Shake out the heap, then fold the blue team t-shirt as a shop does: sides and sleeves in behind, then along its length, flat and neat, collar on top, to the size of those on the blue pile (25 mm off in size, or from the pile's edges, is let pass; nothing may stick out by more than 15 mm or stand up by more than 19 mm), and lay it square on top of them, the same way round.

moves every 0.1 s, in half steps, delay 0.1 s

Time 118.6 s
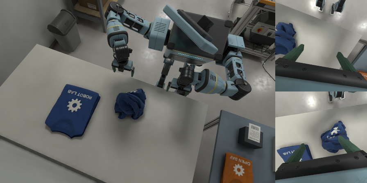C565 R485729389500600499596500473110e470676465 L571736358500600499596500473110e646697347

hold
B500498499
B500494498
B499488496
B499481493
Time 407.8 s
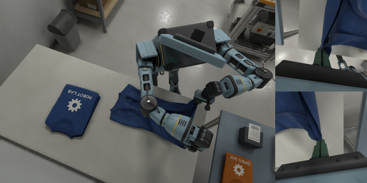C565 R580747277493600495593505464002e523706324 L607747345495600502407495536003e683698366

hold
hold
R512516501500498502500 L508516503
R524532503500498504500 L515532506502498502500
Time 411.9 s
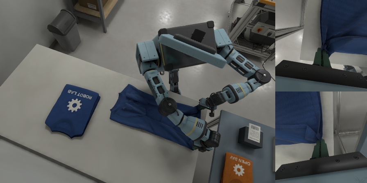C565 R605784278484598488594511469002e551723329 L627784348487599504406486531003e703720378

R506506499 L507504495
L502502498
hold
hold
hold
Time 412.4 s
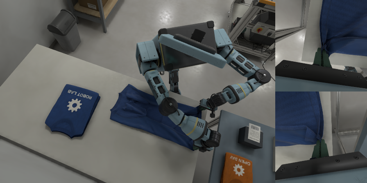C565 R606785278484598487594511469002e552724329 L628785347487599504406486531003e704721379

hold
hold
R498500500
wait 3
R504500500499500496510 L504500499500500498510
R506500499499500494517 L506500499499500496516
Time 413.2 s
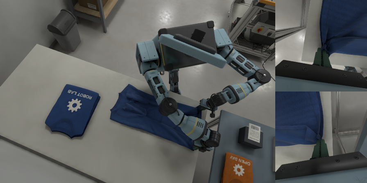C565 R606785278485598487594511469002e552724329 L628785347487599504406486531003e704721379

R506500497499500494500 L506500499499500496500
R508500497497500494500 L506500497499500496500
R513502496495500491500 L513502494497500492500
R515502494495500489500 L519502492497500490500
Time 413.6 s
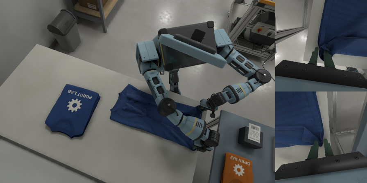C565 R608785277490598485595505469019e550724329 L630785346491600503406490531019e703720378

R519502494493500489500 L521502493497500490500
R519502492493500489500 L521502493496500487500
R521504493493500489500 L521502493496500487500
R517498494493500489503 L517498492495500489503
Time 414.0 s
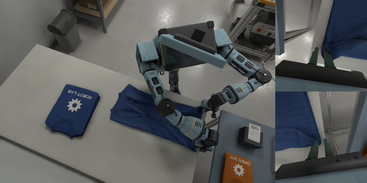C565 R612786276498598480595496468019e549725328 L634786344499600500405499531019e703719378

R506474499 L505474491
R494448501502500500500 L491448491500500500503e493468493
R487434504 L483436490502500502500e489462491
R485434506504500502505 L483436490502500502500e487464490
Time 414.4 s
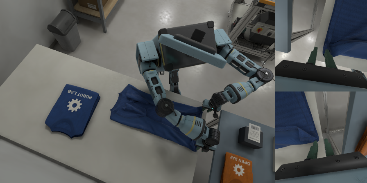C565 R612778275501598479595493468022e547722327 L635778343502600499405502531025e702715377

R487434504506500503500 L483436488501500504500
R483436506506500503500 L481436490
R471448510506500503500 L468448494501502504500
R452460514507502505500 L454460496503504506503
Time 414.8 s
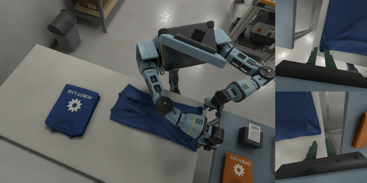C565 R609764277499598482595495469027e544715326 L631764341500600500405500531025e700708375

R445468517509504505500 L446466497503504508500
R445466517509504505500 L446466497503502510500
R445466517509504507500 L446466499505502511500
R445466517509504507500 L446464499503504508500
